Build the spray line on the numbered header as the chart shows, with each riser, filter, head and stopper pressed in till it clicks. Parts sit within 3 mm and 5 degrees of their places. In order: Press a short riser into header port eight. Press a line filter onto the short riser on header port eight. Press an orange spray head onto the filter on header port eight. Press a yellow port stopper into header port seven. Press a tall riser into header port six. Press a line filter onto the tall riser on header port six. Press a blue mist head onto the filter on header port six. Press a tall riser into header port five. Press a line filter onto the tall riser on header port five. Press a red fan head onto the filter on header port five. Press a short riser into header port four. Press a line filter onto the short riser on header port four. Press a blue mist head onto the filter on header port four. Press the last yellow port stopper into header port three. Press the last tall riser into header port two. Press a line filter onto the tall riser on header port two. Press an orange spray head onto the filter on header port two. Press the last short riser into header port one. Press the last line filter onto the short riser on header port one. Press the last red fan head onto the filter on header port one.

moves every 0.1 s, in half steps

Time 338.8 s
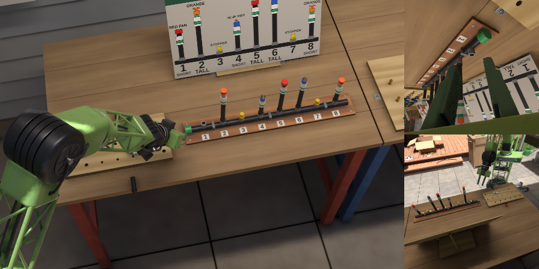C560 R477901486534581547413508549032e417757398

R494506494494494504500
R494506496494496504500
R492506496496496504500
R492506496496496504500
R494506494494494502500
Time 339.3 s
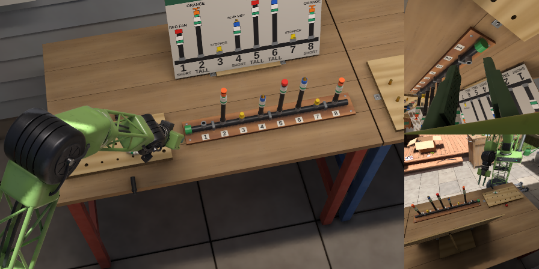C560 R475903485529585544411507545032e418757397

R496506492494496502500
R495506490494498502500
R494506492494496502500
R492506494492496502500
R492504494494496502500
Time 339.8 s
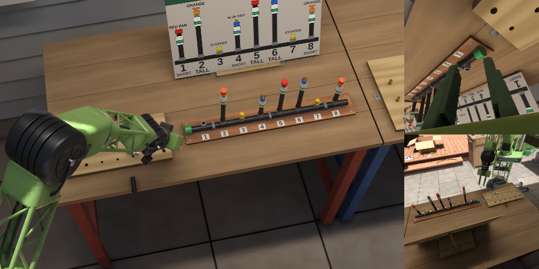C560 R473904483525588541409507540032e418757397

R492506494494496502500
R494506494494496502500
R494506494
R489506491494496502500
R471518477478486507500
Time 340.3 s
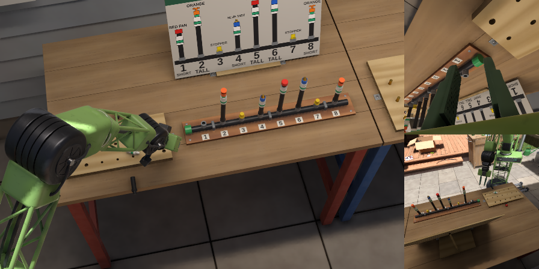C560 R471906481522590537407508536032e418758397

R452534460463476512500
R445540453455474512500
R443536451453474512500
R441536453450474511500
R443536453448474507500
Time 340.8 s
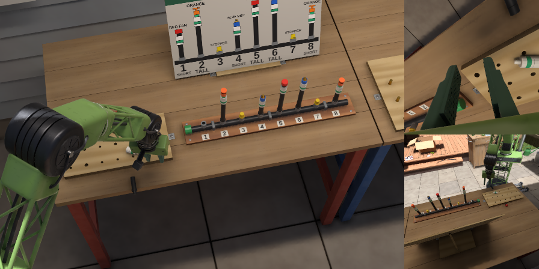C560 R456915468507600502401507510032e415762405

R444534455448476505500
R444532455448478505500
R450528459452478504500
R456524464458480504500
R466516472466486502500
